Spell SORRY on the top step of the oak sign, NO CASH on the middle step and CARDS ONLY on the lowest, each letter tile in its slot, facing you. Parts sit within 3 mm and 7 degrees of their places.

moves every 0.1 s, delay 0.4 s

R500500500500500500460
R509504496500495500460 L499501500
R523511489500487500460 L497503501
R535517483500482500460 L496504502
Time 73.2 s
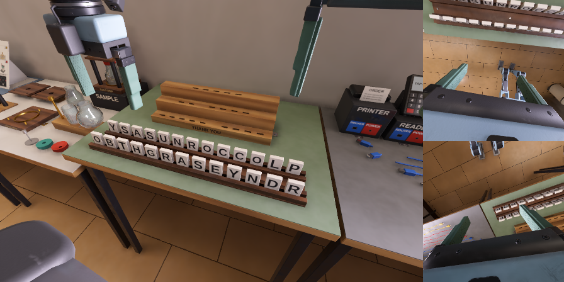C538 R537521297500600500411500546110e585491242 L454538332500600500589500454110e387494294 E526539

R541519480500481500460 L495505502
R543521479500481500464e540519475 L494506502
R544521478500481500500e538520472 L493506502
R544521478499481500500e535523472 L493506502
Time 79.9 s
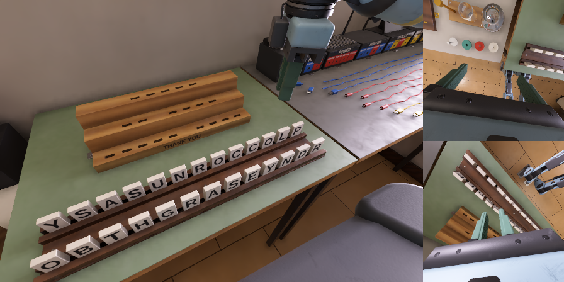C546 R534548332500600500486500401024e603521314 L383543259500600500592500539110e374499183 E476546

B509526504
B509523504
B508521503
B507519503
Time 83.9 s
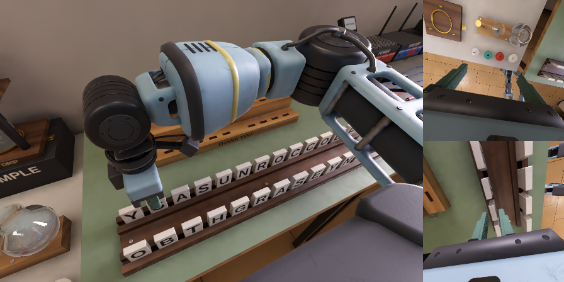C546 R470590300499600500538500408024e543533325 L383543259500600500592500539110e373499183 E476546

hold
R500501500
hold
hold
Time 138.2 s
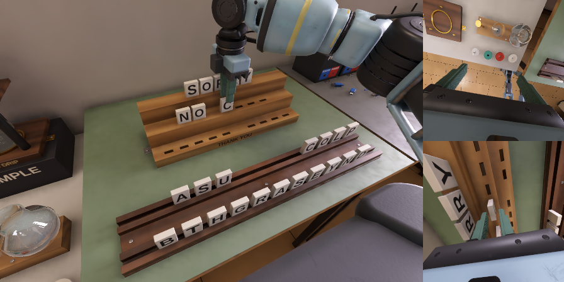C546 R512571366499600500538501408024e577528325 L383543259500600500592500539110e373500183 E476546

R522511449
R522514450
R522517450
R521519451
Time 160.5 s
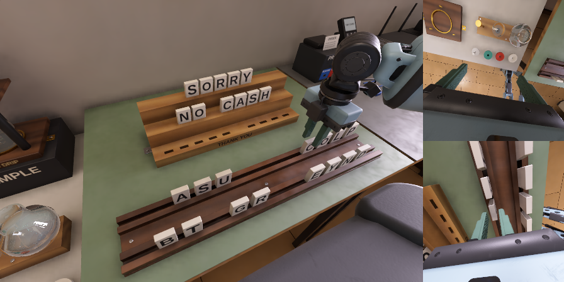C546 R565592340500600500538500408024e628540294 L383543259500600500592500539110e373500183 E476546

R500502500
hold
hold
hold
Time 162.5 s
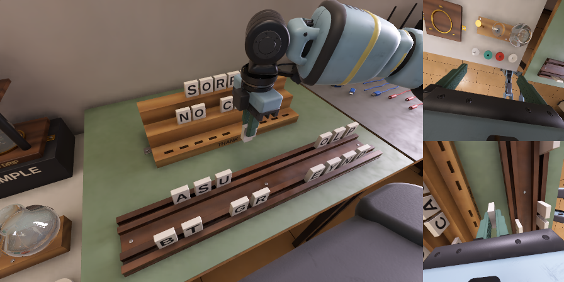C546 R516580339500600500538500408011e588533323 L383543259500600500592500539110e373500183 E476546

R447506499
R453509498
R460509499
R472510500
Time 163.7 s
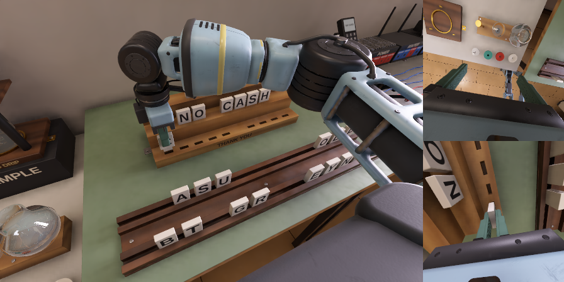C546 R470588339500600500538500408011e546536326 L383544259500600500592500539110e373500183 E476546

R500512500
R500507500
hold
hold
R500501500500500500513
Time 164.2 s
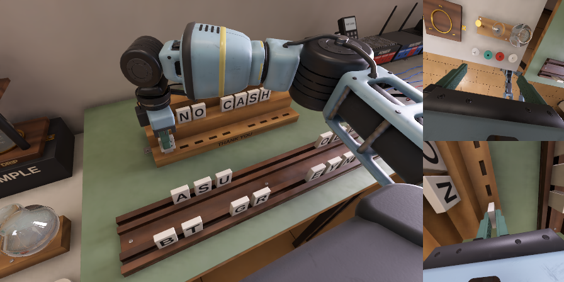C546 R470591339500600500538500408011e546536326 L383542258500600500592500539110e373500183 E476546

hold
hold
hold
hold
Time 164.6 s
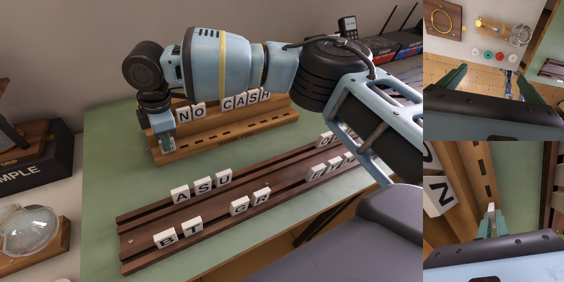C546 R470592339500600500538500408014e546536326 L383542258500600500592500539110e373500183 E476546

hold
R500486500
R501472497
R505469485
R510475472
R514484463e516489501
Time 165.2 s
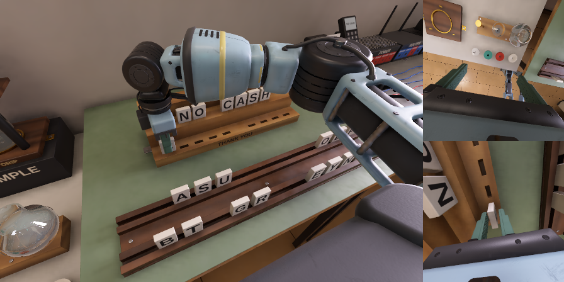C546 R470592339500600500538500408024e546535326 L383543258500600500592500539110e373500183 E476546

R515493459e515493501
R515501457e512497501
R515507458e510499501
R514512463
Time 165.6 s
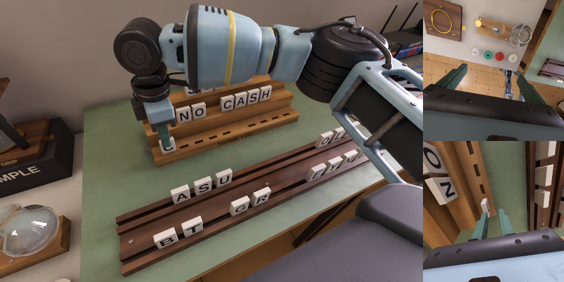C546 R473580330500600501538501408024e551530326 L383543258500600500592500539110e373499183 E476546

R511513470
R507514481
R503513491
R501508497
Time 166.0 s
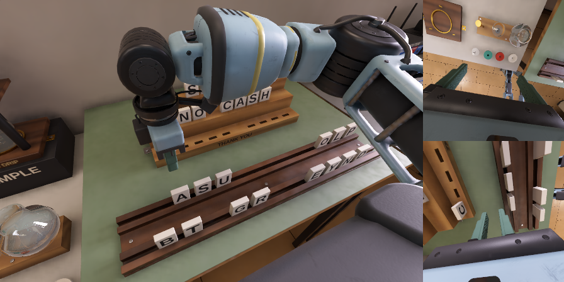C546 R479581312500600501538501408024e555530327 L383543259500600500592500539110e373500183 E476546

hold
hold
R500511499
R500521499
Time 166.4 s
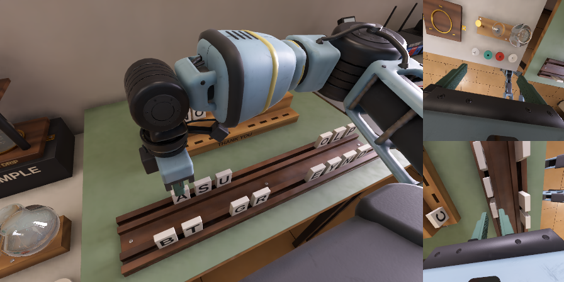C546 R481587305500600501538501408024e555532327 L383543259500600500592500539110e373500183 E476546

R500521500
R500514500500500501476
R500507500
R500503500
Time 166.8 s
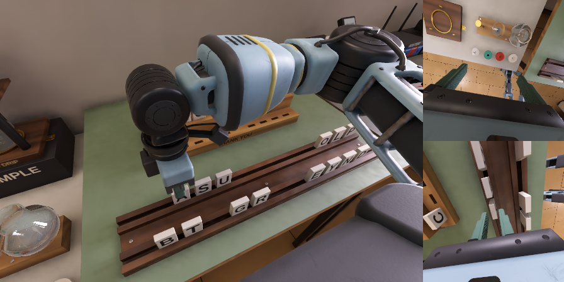C546 R481590305500600501538500408024e555535327 L383543259500600500592500539110e373500183 E476546

hold
hold
hold
hold
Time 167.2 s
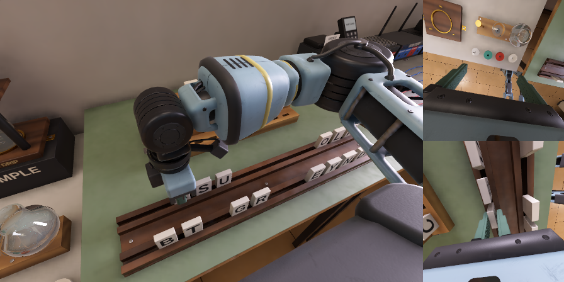C546 R481595305499600501538501408012e555537328 L383543259500600500592500539110e373500183 E476546

R500485500
R500468502e502481499
R501461512e505475498
R502464524e507481498
R503478538
R502495548
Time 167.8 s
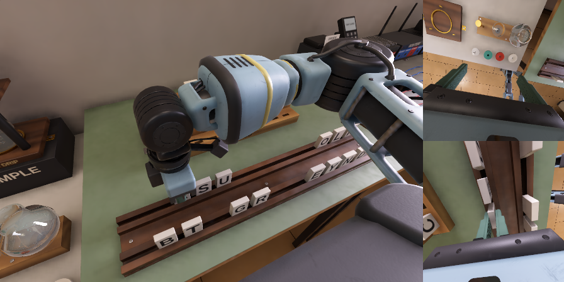C546 R481591305499600501538501408011e556533327 L383543259500600500592500539110e373500183 E476546

R499505552
R497509551
R495513544e494504500
R493514536e490504500
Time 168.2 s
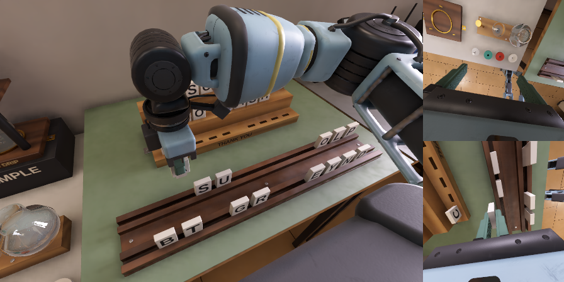C546 R483579317499600500538500408011e560530327 L383543259500600500592500539110e373500183 E476546

R493514524501500500500
R496515513
R497507506
hold
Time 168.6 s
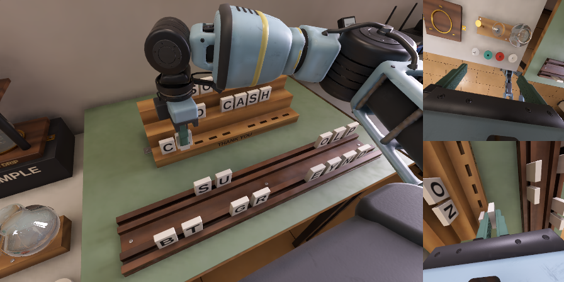C546 R481583338499600500538500408011e557533327 L383544259500600500592500539110e373500183 E476546

hold
hold
hold
R500504500
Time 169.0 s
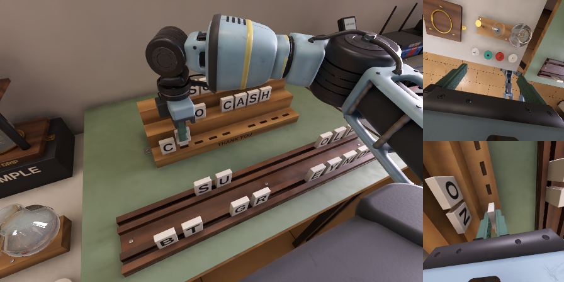C546 R480587343499600500538500408011e556535327 L383543259500600500592500539110e373500183 E476546

R501510500
R501514500
R500513500
R500508500
hold
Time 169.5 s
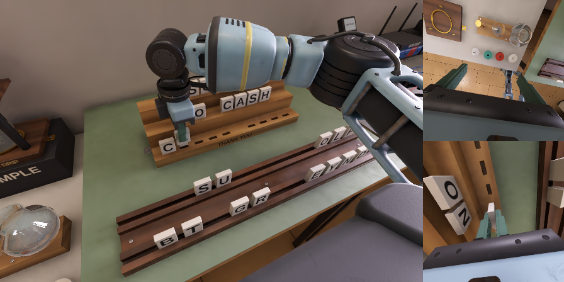C546 R480590343499600500538501408011e556536328 L383543259500600500592500539110e373500183 E476546

hold
R500501500500500500513
hold
hold
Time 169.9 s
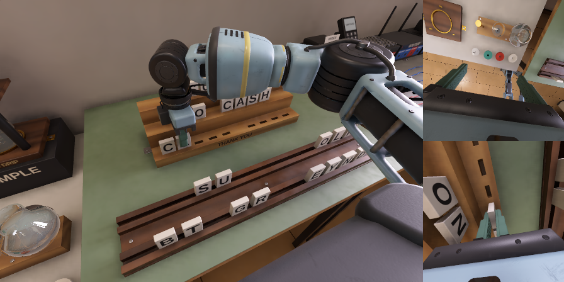C546 R480593343499600500538501408011e556538328 L383543259500600500592500539110e373500183 E476546

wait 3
R500485500
R502470498
R513467489
R524473478e527483499
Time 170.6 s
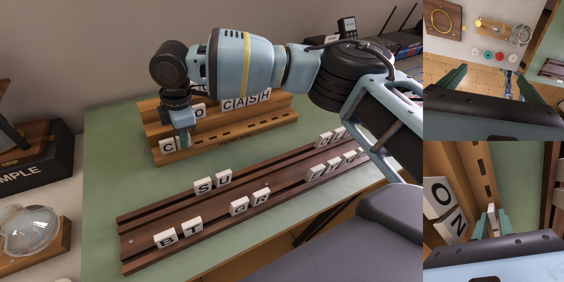C546 R480593343499600500538501408024e556538328 L383543259500600500592500539110e373500183 E476546

R532481473
R536490469
R537497468
R537499467
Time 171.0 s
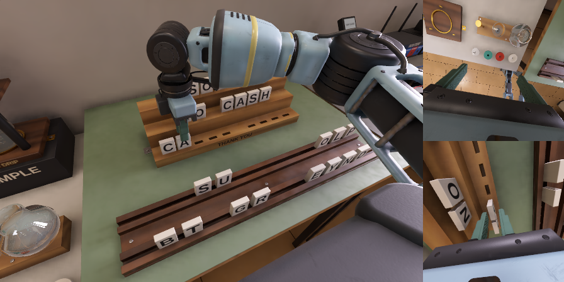C546 R484582340499600500538501408024e562531327 L383543259500600500592500539110e373500183 E476546

R537502467e535500493
R537505467e535499491
R537508468
R536510469
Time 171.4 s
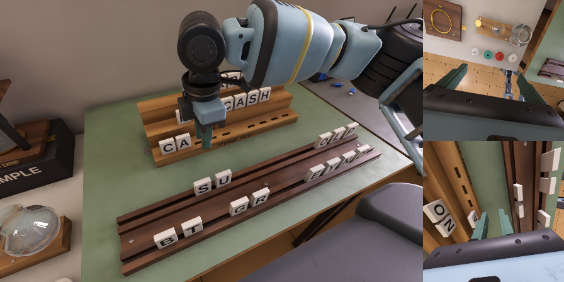C546 R499578326499600501538501408024e578531325 L383544259500600500592500539110e373500183 E476546

R532513472
R526513477
R517513484
R509512491
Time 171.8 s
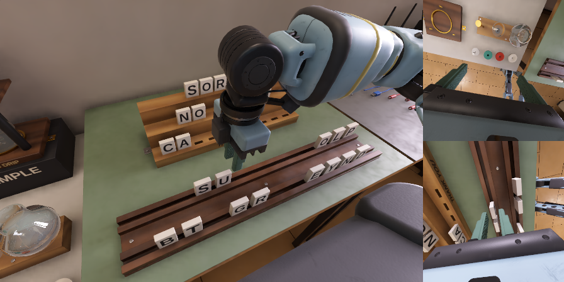C546 R514581312499600501538502408024e593532321 L383544259500600500592500539110e373500183 E476546

R504508496
hold
hold
hold
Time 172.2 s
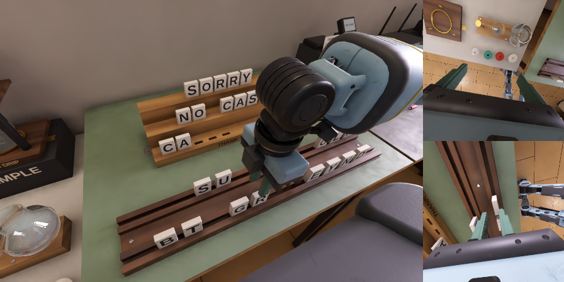C546 R524586303499600501538501408024e600535318 L383544259500600500592500539110e373500183 E476546

R500510501
R500520501
R500520500
R500514500500500500476
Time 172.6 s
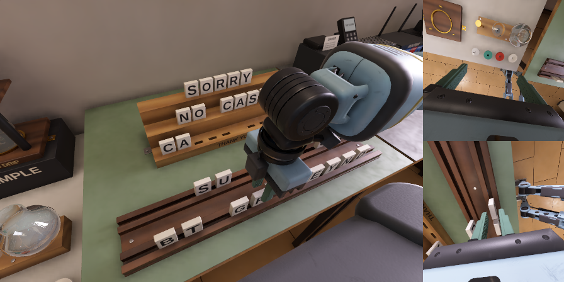C546 R525588303499600501538501408024e601536318 L383544259500600500592500539110e373500183 E476546

R500507500
R500503500
hold
hold
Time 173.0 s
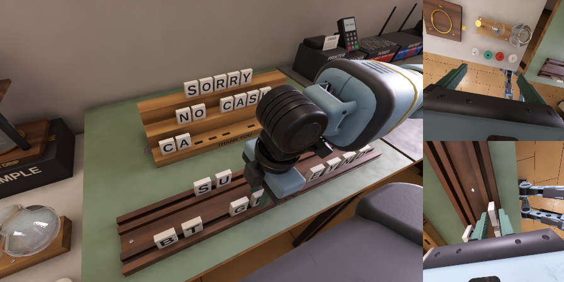C546 R525595303499600501538501408016e601540318 L383544259500600500592500539110e373500183 E476546

R500486500e500490500
R498471502e498481500
R491464511
R483466521
R476475530
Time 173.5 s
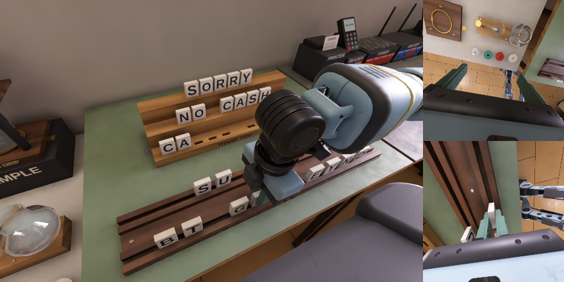C546 R525595303500600500538501408011e601538318 L383544259500600500592500539110e373500183 E476546

R471483535
R470490538
R470494538e471495509
R470498538e470496508
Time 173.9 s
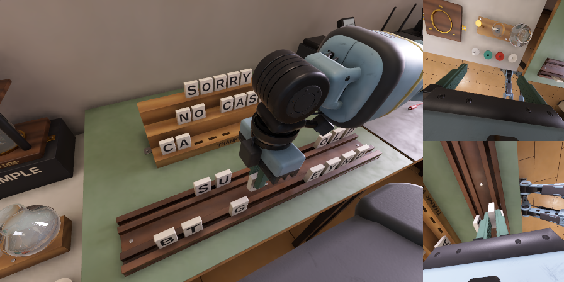C546 R520581309499600500538501408011e595532320 L383544259500600500592500539110e373500183 E476546

R469502539501500500500e467501508
R469507539e466504507
R471512537e469504505
R476517531
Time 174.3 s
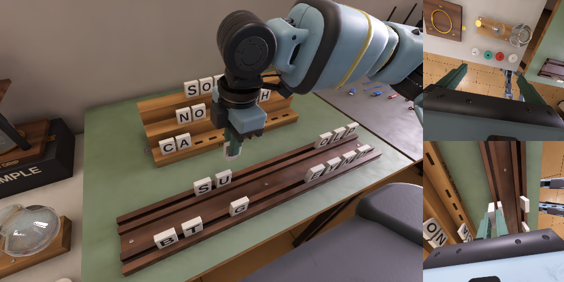C546 R507576326500600500538500408011e582529324 L383543259500600500592500539110e373500183 E476546

R482522523
R489520514
R495516507
R499509503
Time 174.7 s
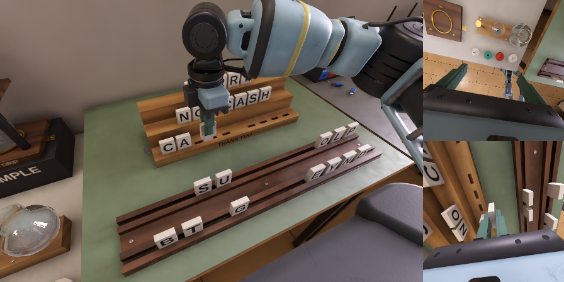C546 R494580342500600500538500408011e568532327 L383544259500600500592500539110e373500183 E476546

hold
hold
hold
R500505499
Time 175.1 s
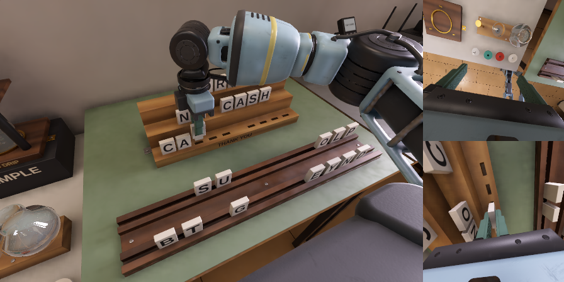C546 R490587348500600500538500408011e565536328 L383544259500600500592500539110e373500183 E476546

R500510499
R500514500
R500513501
R500509500
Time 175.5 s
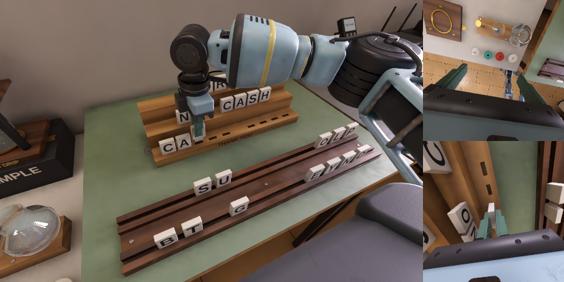C546 R490588348500600500538500408011e565536328 L383544259500600500592500539110e373500183 E476546

hold
hold
R500502500500500500513
hold
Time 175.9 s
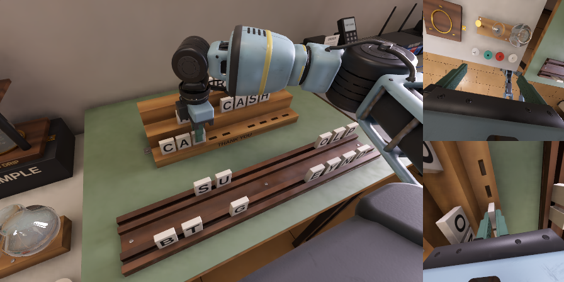C546 R490593348500600500538500408012e565538328 L383544259500600500592500539110e373500183 E476546

R500501500
hold
hold
hold
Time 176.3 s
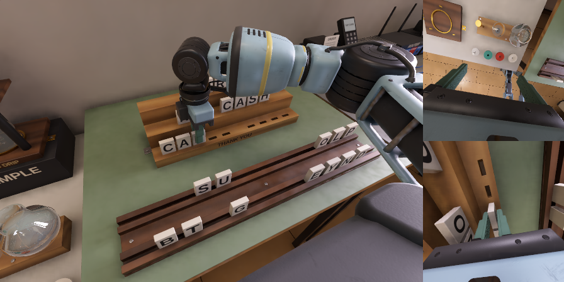C546 R490594348500600500538500408024e565539328 L383544259500600500592500539110e373500183 E476546

R502483500
R508469499e508484499
R525470497e525482497
R543480494
R552486494
R554491494
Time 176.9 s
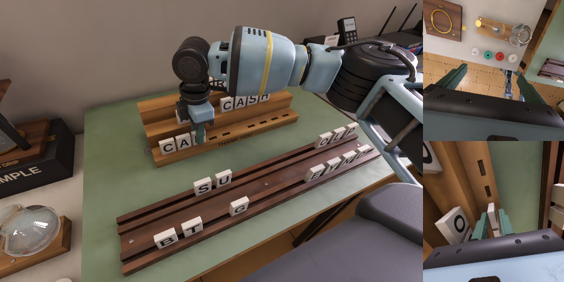C546 R491588347499600500538501408024e567535327 L383544259500600500592500539110e373500183 E476546

R554494494
R554496493
R555498493e548501477
R554498494
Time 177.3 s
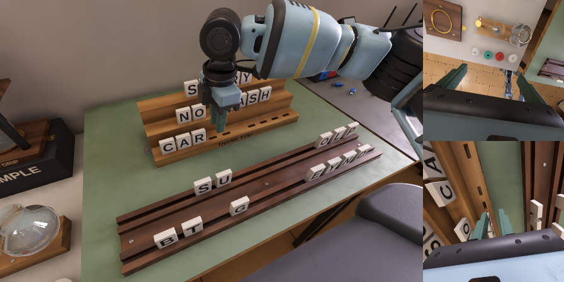C546 R509580345499600501538501408024e587532323 L383543259500600500592500539110e373500183 E476546

R554499494
R554500493
R555501493
R554502494
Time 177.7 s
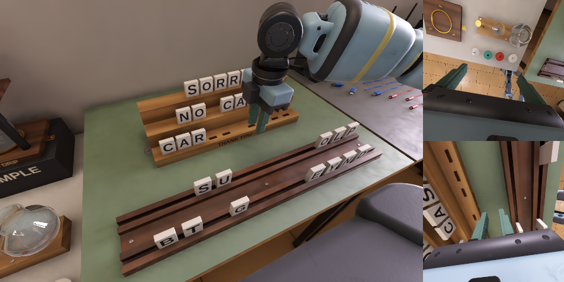C546 R534578341499600501538501408024e608533313 L383543259500600500592500539110e373500183 E476546

R554503494
R554504494
R554506494
R553508494
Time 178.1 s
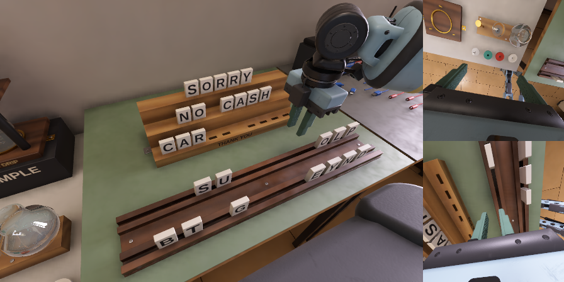C546 R557578338499600501538501408024e625537297 L383543259500600500592500539110e373500183 E476546

R547510494
R538512495e513506472
R526513497e508505481
R515512499e505503489
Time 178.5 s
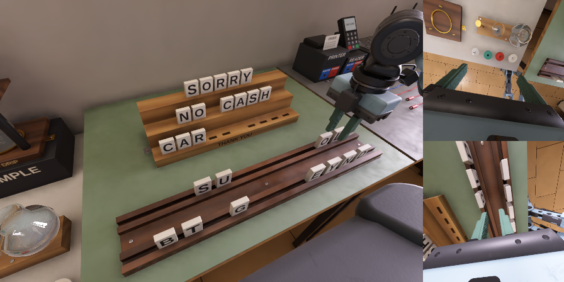C546 R581580335499600500538501408024e637540279 L383543259500600500592500539110e373500183 E476546

R506508500e502501497
hold
hold
hold
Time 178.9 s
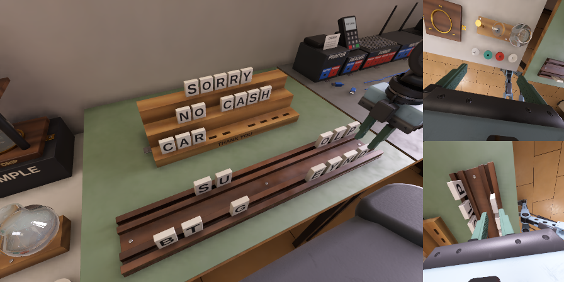C546 R596585333499600500538500408024e640541270 L383543258500600500592500539110e373500183 E476546

hold
hold
R500511499
R499521499
R499520500
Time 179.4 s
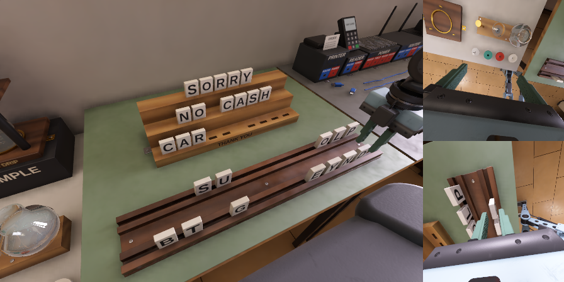C546 R597587333499600500538500408024e640542270 L383543259500600500592500539110e373500183 E476546

R500514500
R500507500
hold
hold
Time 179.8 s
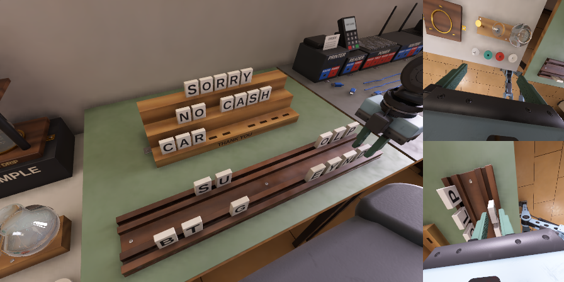C546 R596594332500600500538500408024e640542269 L383543259500600500592500539110e373500183 E476546

R500500500500500500476
hold
R500501500
hold
hold
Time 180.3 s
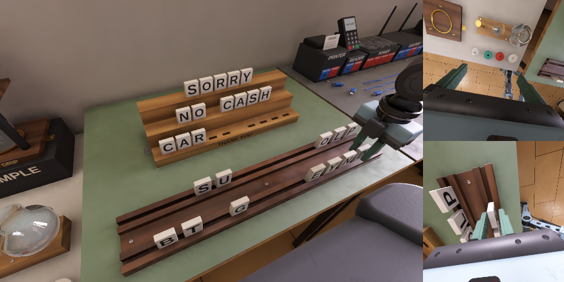C546 R596595332500600500538500408024e641542269 L383543259500600500592500539110e373500183 E476546

hold
R500483501
R499465501
R493455501
R485455502
R469466506
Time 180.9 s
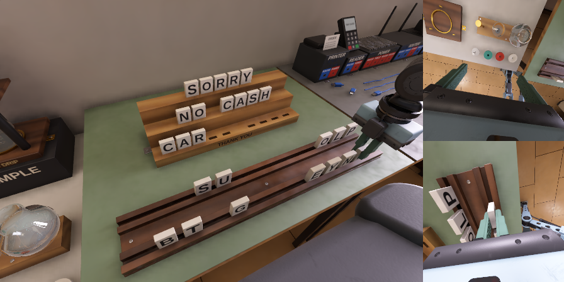C546 R596595332500600500538500408011e641542269 L383543259500600500592500539110e373500183 E476546

R454479509
R446490510
R445496509
R445498510e471490539 Le500500499
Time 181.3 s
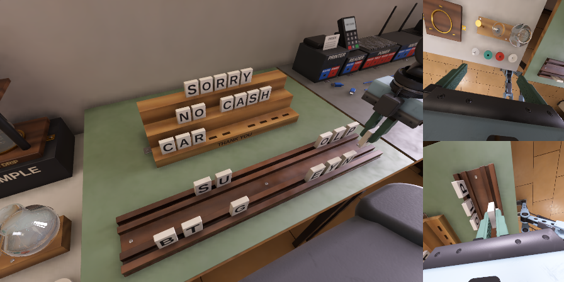C546 R592576334499600501538501408011e638540277 L383543259500600500592500539110e373500183 E476546

R445500510e468488538
R445502510e465490536
R445505509
R446506510
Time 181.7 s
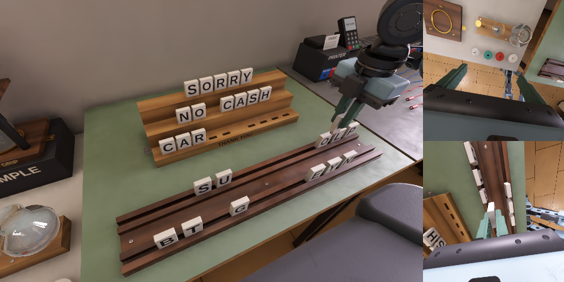C546 R569572338500600500538500408011e627536296 L383543259500600500592500539110e373500183 E476546

R446507510
R446509509
R446510509e454497523
R447512509e452498520
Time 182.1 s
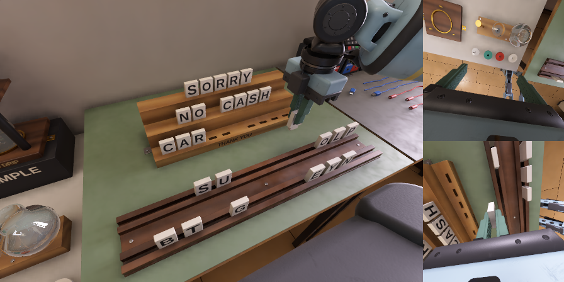C546 R544573343500600500538500408011e610533311 L383543259500600500592500539110e373500183 E476546

R448513510e454501516
R455517508
R463517507
R476517504
